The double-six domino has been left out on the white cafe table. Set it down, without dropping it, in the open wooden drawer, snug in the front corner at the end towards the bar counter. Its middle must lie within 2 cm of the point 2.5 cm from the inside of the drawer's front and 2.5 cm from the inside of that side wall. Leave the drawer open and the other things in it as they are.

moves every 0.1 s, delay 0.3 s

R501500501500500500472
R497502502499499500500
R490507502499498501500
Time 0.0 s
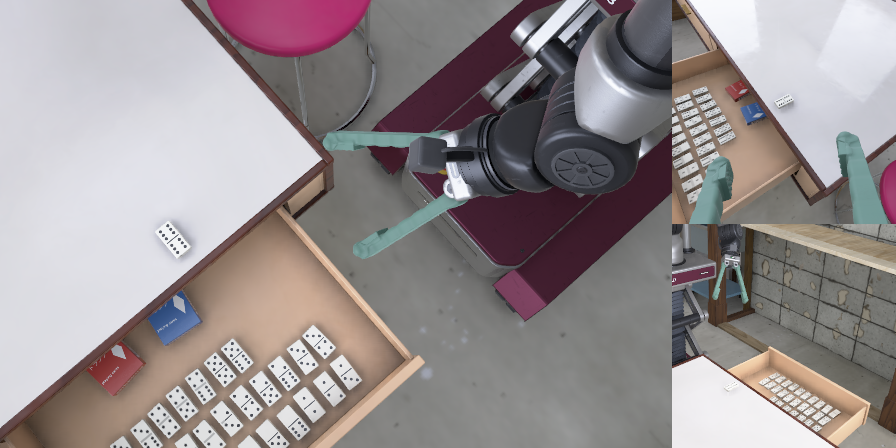C579 R503678291432573497473478594096e573551330

R480514503498495501500
R470521502496493502500
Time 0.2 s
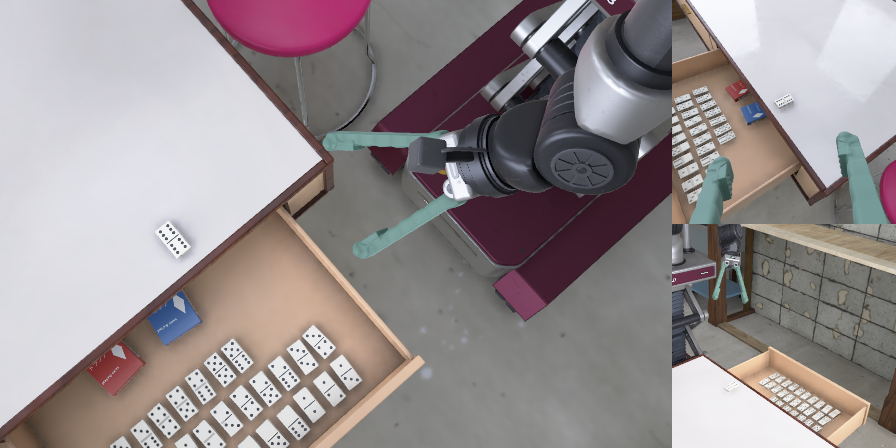C579 R502678291432573496472479594079e572551330

R463525503495492502500
R462527503494491502500
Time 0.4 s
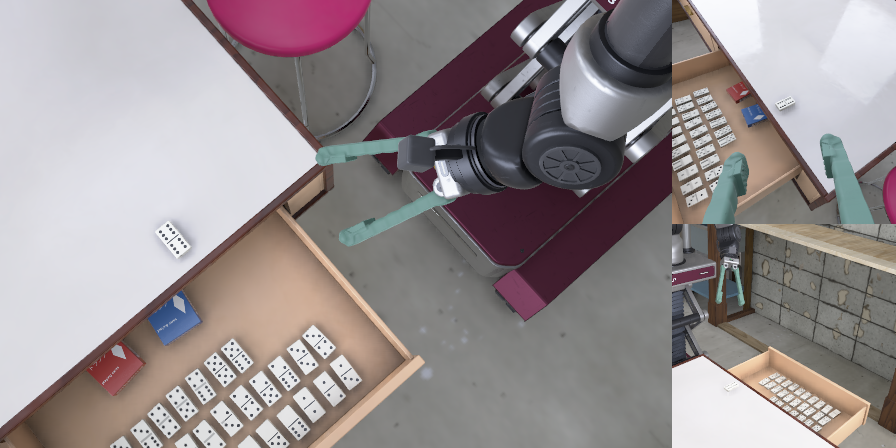C579 R498681291431573494469479593068e568554330

R461527503494490502500
R461528502494490501500
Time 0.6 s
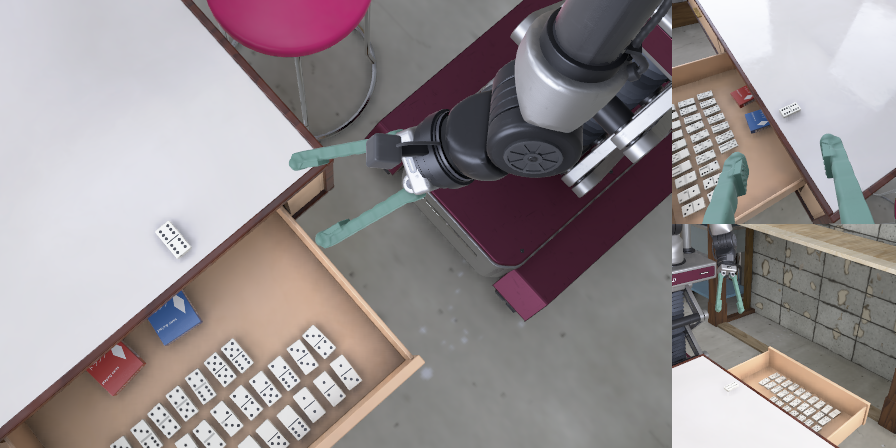C579 R489687291431571487464482592068e559559332

R462529502493490501500
R462530501493490501500
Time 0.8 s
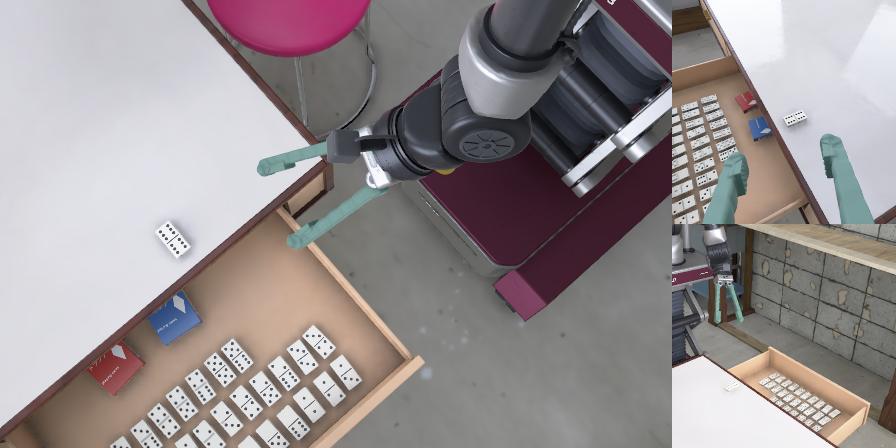C579 R481693291431570480458485590068e548565336

R463530501493490501500
R464531500493489500500
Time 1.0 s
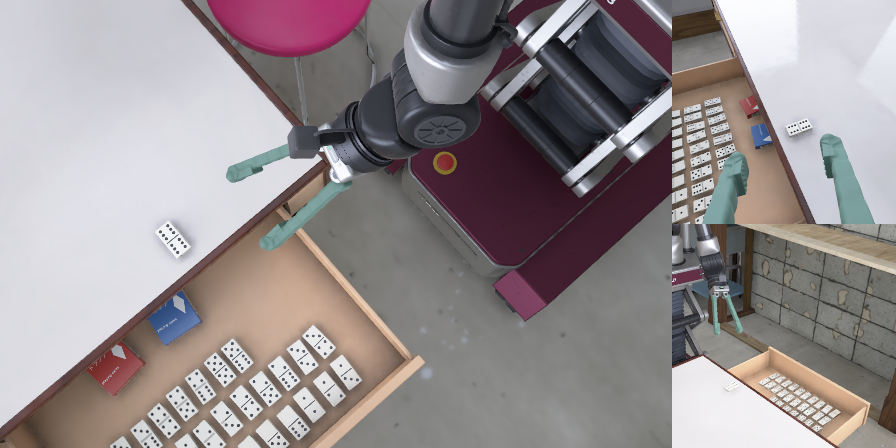C579 R472700291433569472452489587068e538573343

R468530499494490500500
R472527498495491500500
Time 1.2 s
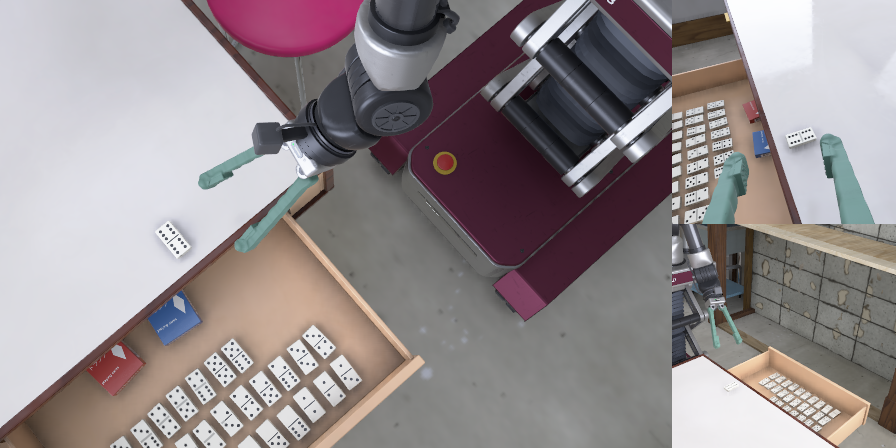C579 R464707291435567464446493584068e530583351

R480521498496493500500
R487515499497496500500
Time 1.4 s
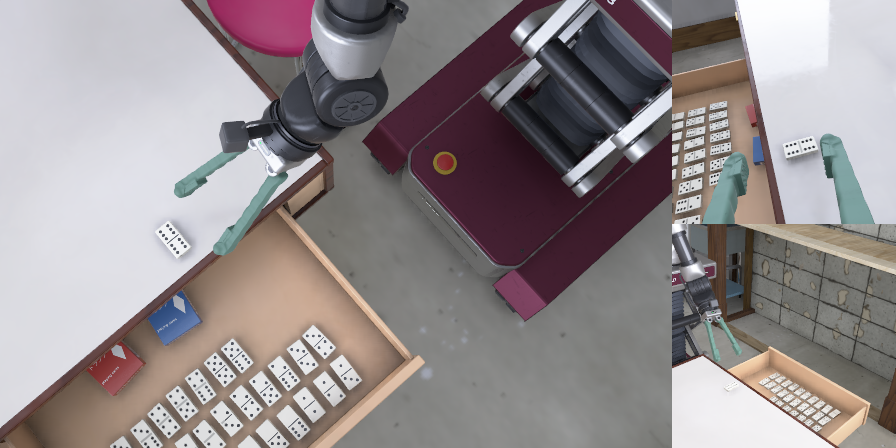C579 R456714291439566457440496580068e523593359

R494507500498498500500
hold
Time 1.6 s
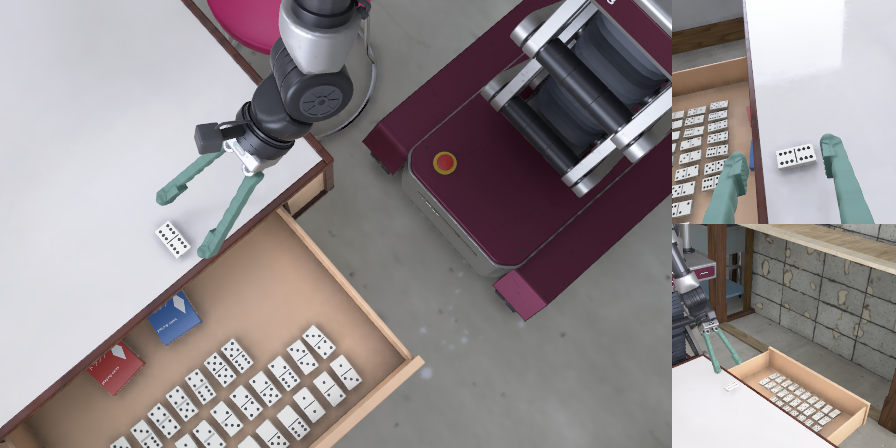C579 R452719290441565452436499576068e519601365

hold
R501499500
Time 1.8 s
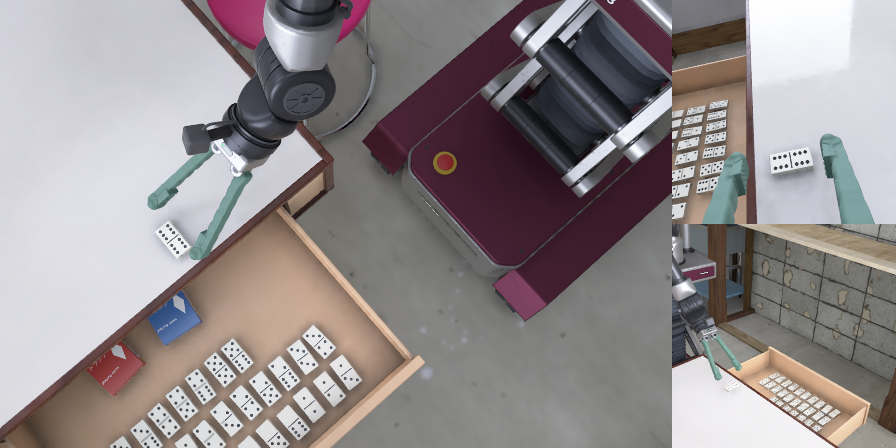C579 R450721290442564450434500576068e518605367

hold
R500501500
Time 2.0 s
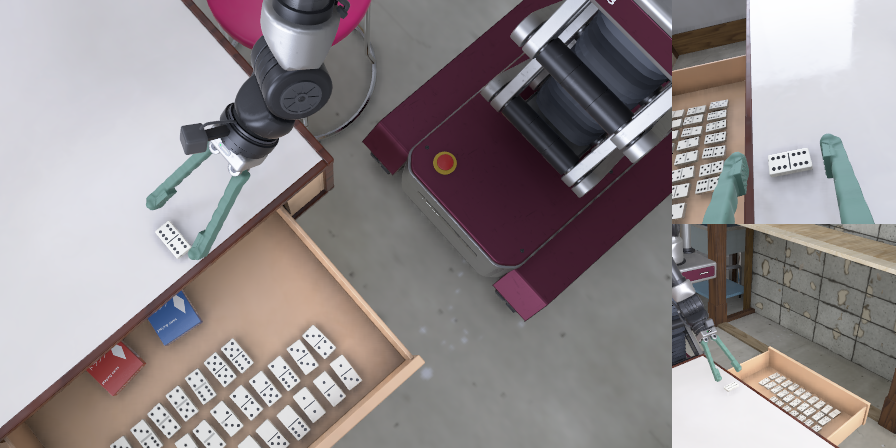C579 R450722290442564450434500575068e518605367

R499505501
R498509500
R496513499
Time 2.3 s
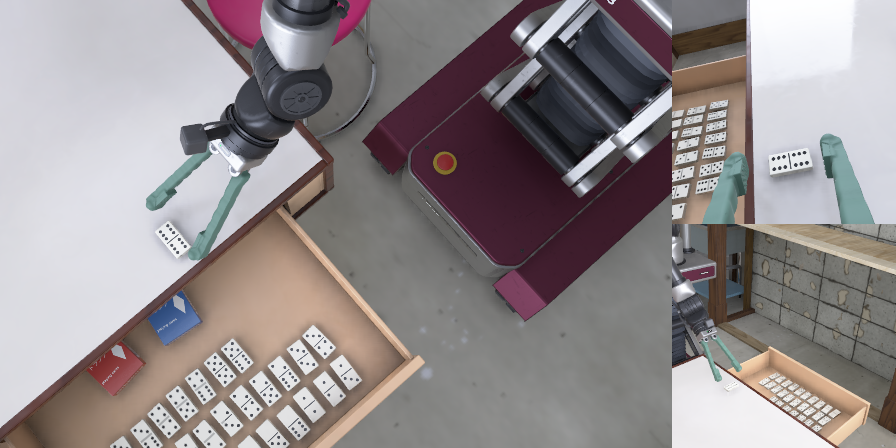C579 R450722290442564450434500575068e518606367

R495514497
R496512497
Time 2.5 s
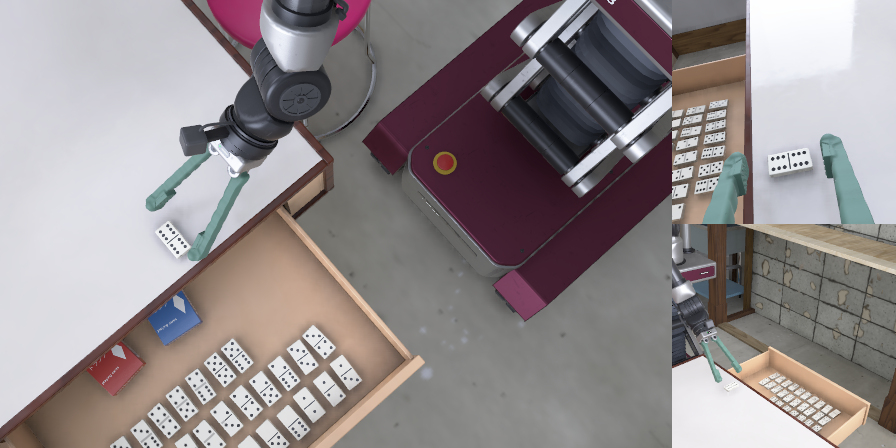C579 R449723290442564450434500575068e517608367

R498508498
R499504499
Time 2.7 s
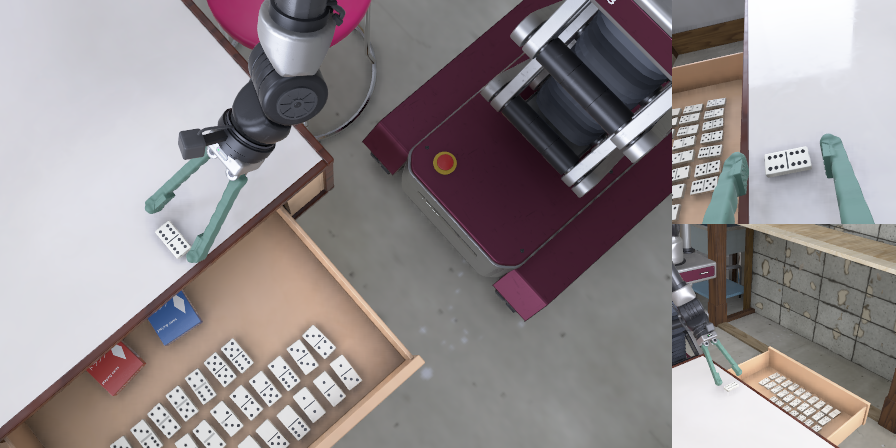C579 R448727289442564450434500575068e516611367

R500502500
R500500501
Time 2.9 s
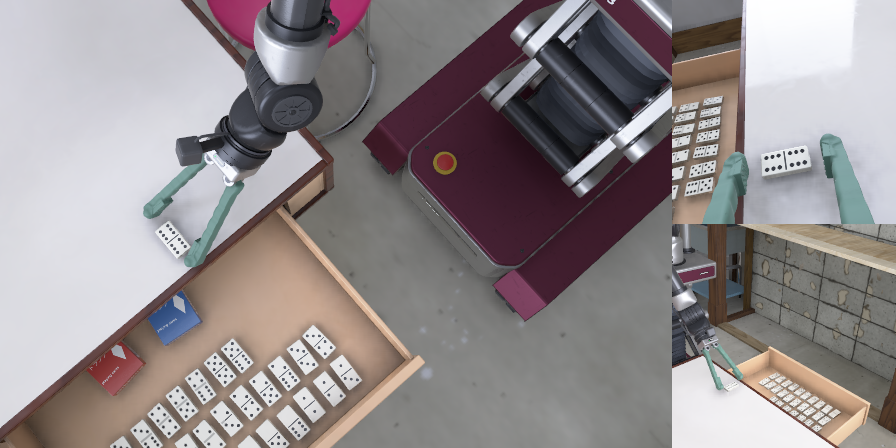C579 R447729288442564450434500575068e516614366

hold
hold
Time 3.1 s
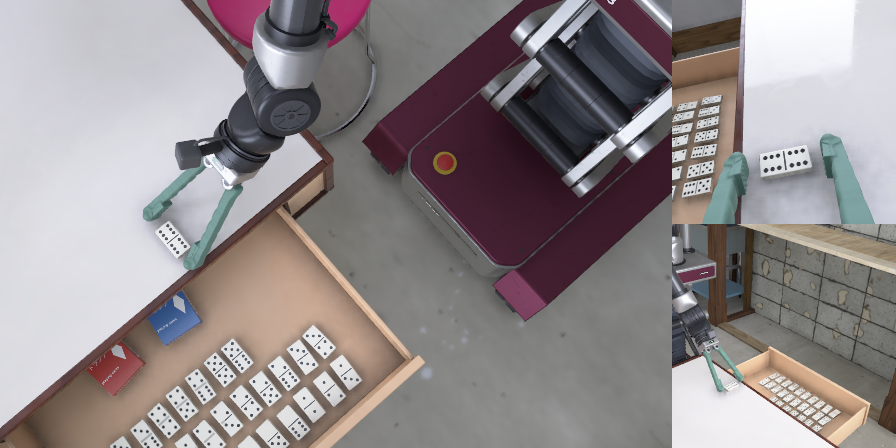C579 R447730288442564450434500575068e515614366

hold
hold
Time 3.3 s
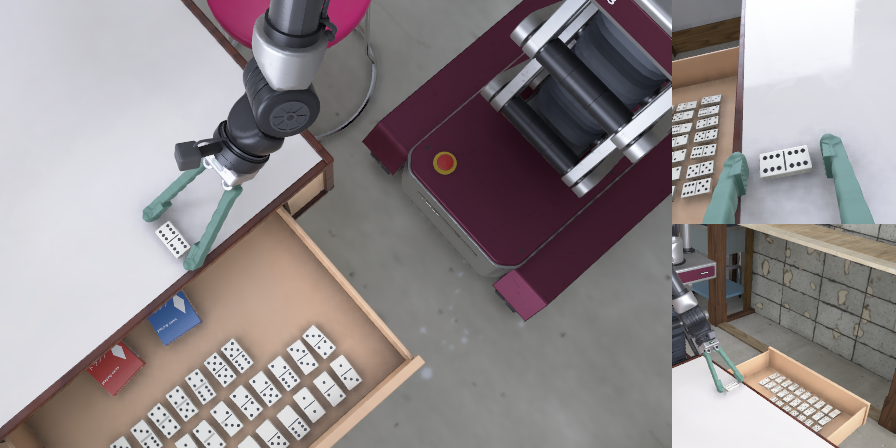C579 R446730288442564450434500575068e515615366

hold
R502498502
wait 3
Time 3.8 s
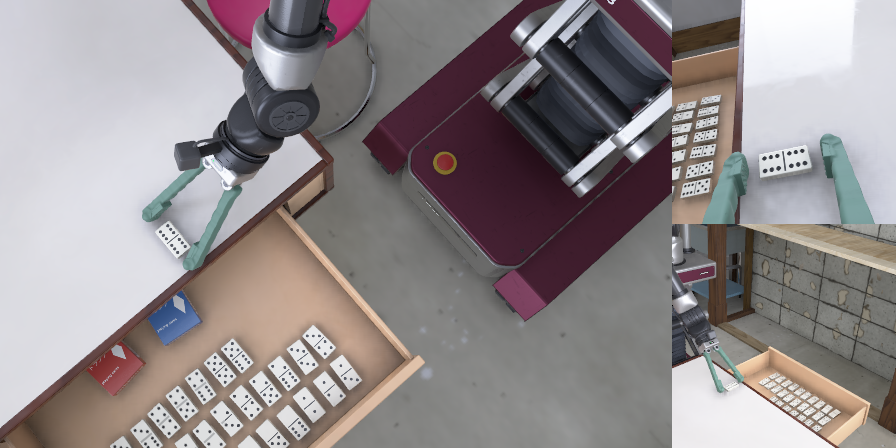C579 R446730288442564450434500575068e515614366

R501499501499500500460
R501499501499500500460e498511488
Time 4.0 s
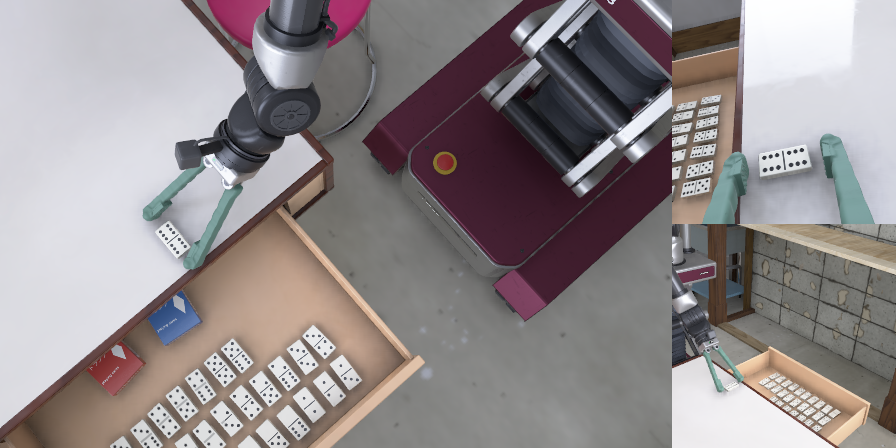C579 R447730288442564450434500575068e515614366

R501499501500500500460e499508485
R502498500500500500460e498510487
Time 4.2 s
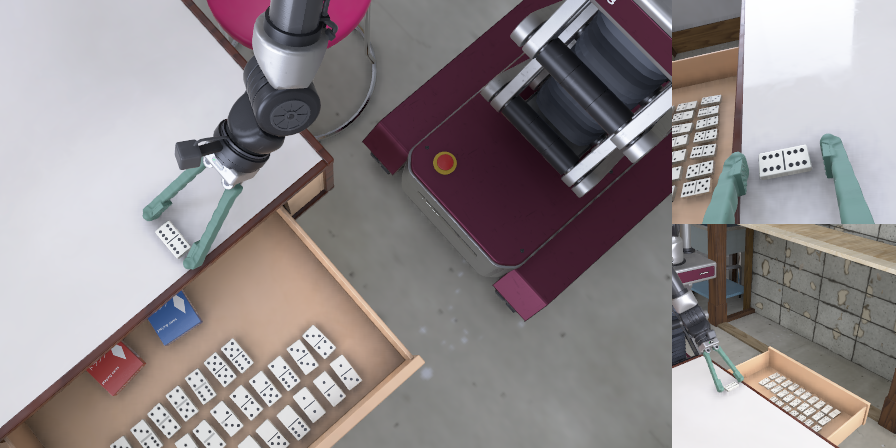C579 R447730288442564449434500575062e515615366

R502497501500500500490e498510490
R504490499500500500490
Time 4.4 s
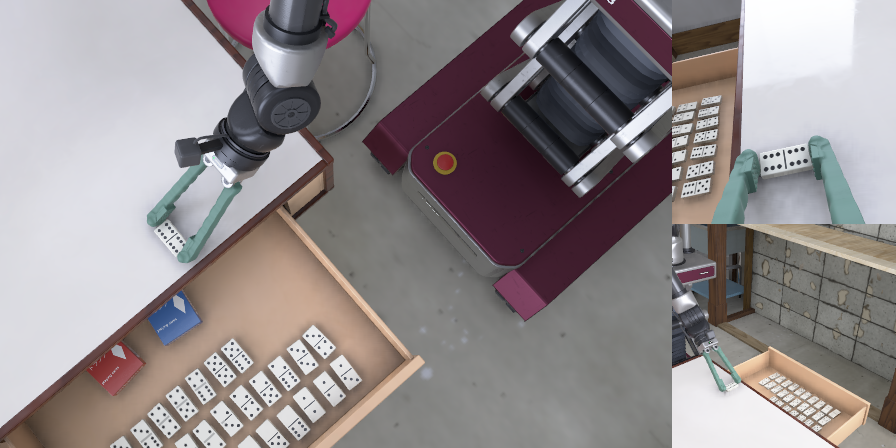C579 R447730288442564449434500575046e516614365

R511483495500500500490
R522477487
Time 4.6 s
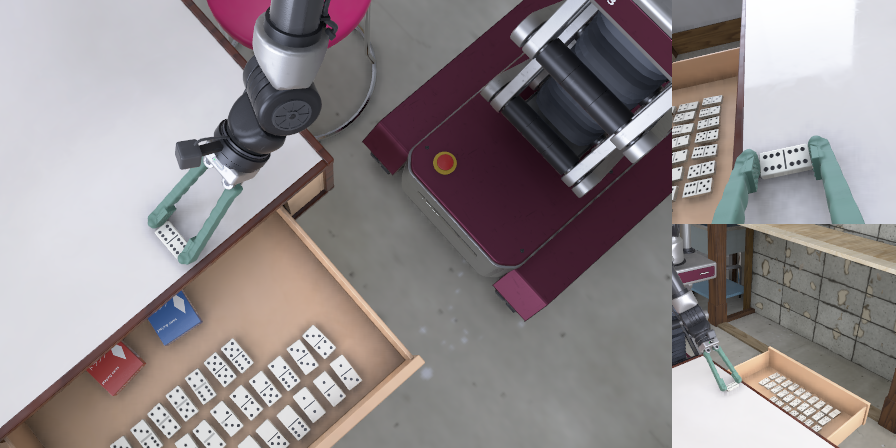C579 R447729288442564449434500575046e516613365

R533478479502500499500
R539487474504500496500
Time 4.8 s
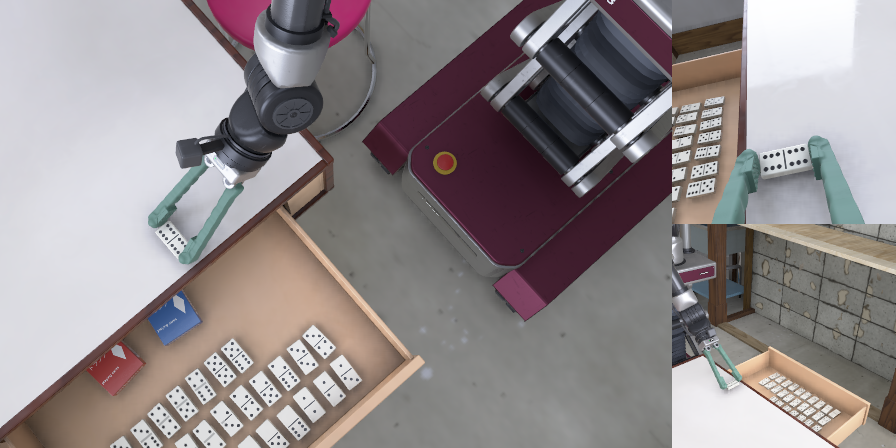C579 R449726287442564449434501575046e517610365

R543497472506500494500
R544503472507500492500e518488437
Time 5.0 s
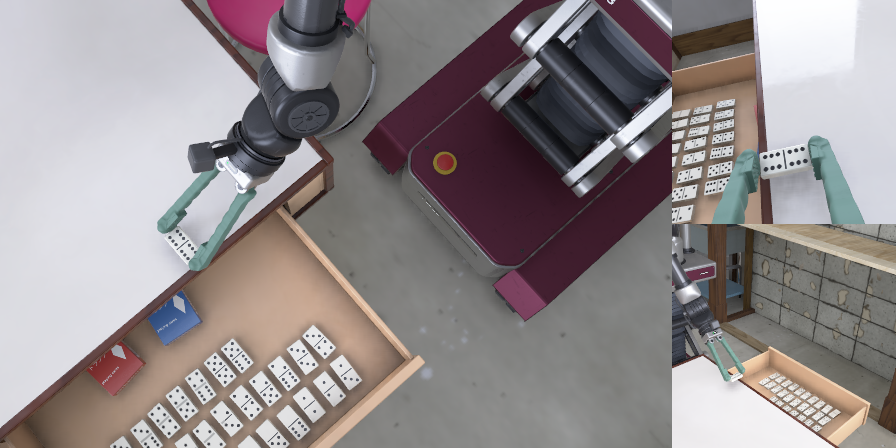C579 R455721283443565450434500575046e519603359

R545506472508500490500
R545509472510501489500
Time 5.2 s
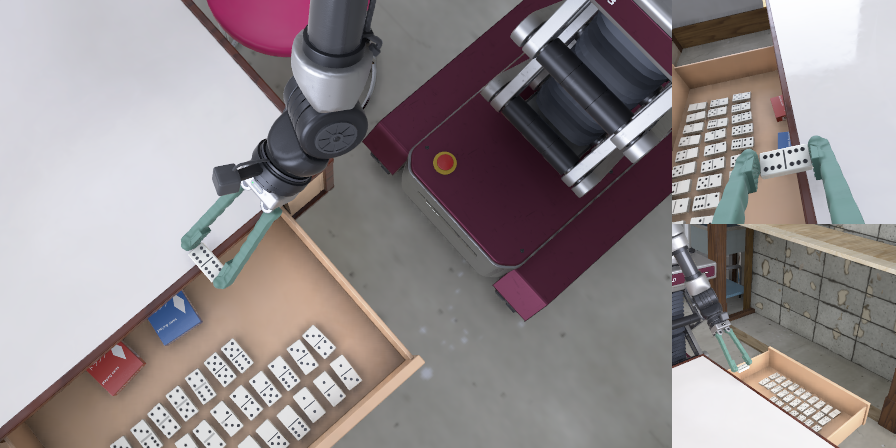C579 R465720276446569452434500575046e522598350

R544514475510501489500
R543520476510500489500
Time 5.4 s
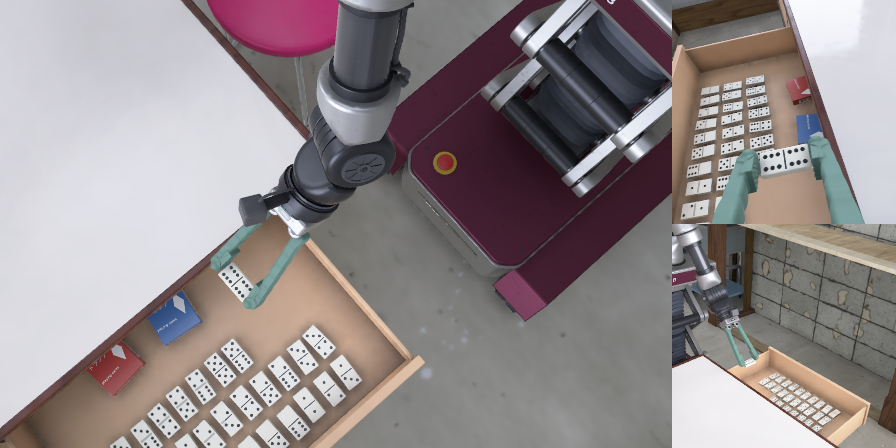C579 R474722270451575456434501575046e527593338

R541526479510500489500
R537532483509500490500
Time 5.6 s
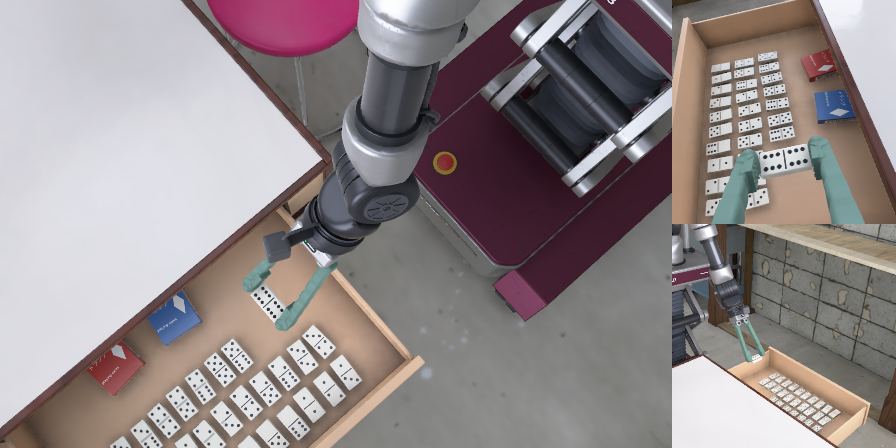C579 R484725264457582462434500575046e534591326

R534535486508500491500
R529536490507500492500
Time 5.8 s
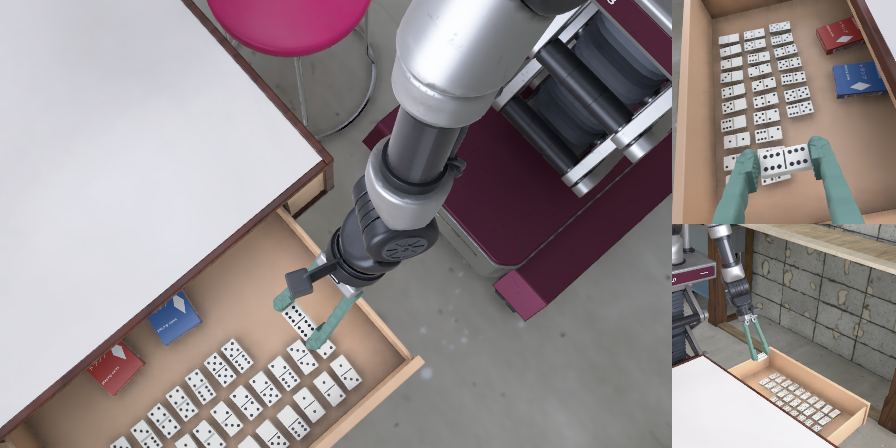C579 R493731259464588468434500575046e541592314

R522532494505501494500
R516525497503500497500
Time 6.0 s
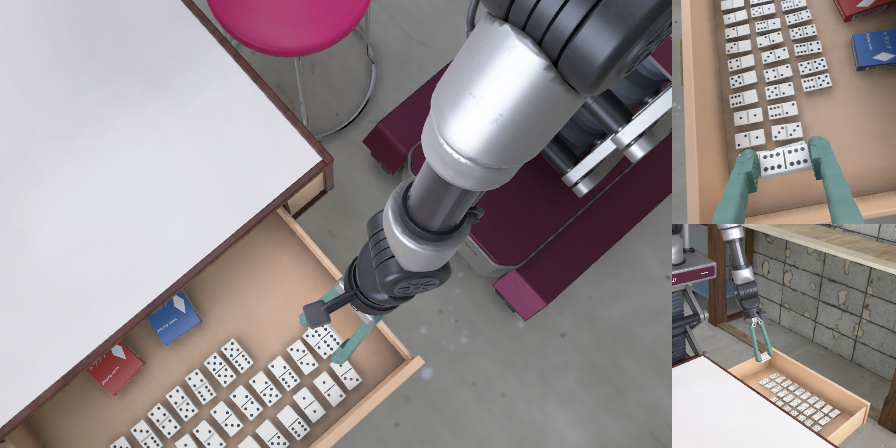C579 R500739255471592474434500575046e546597304

R509516499502500499500
R504507501
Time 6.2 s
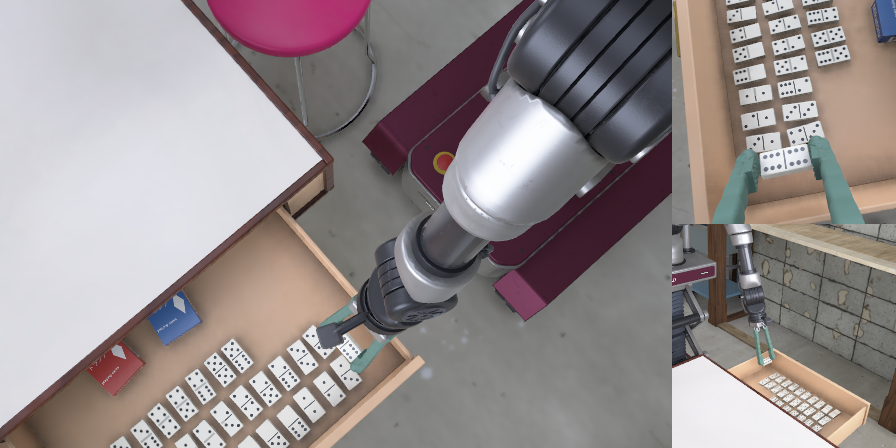C579 R505746253475594478434500575046e550602297

hold
hold
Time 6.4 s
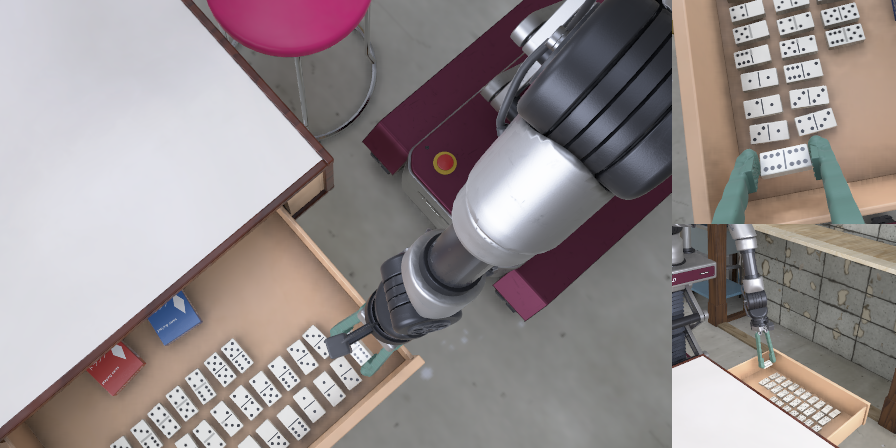C579 R507750253476595480434500575046e552606294

hold
hold
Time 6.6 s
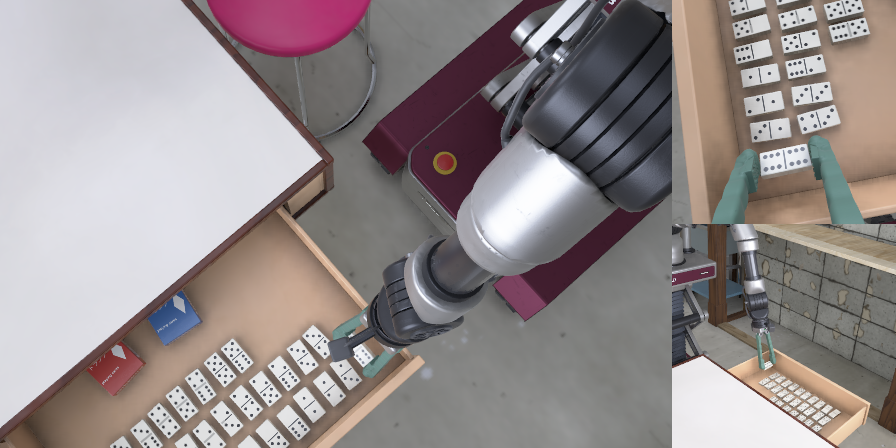C579 R508750252476595480434499575046e552606293

hold
R501500503
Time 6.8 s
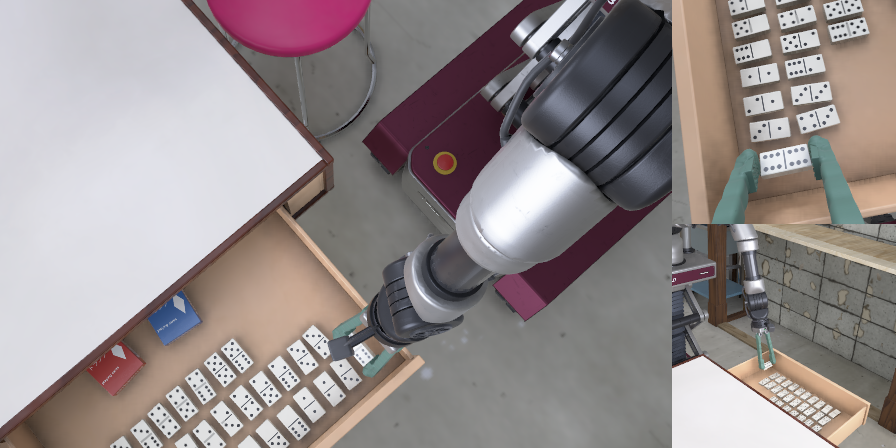C579 R507750252476595480434499575046e552606294

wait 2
R501500502500500499508
R502503501
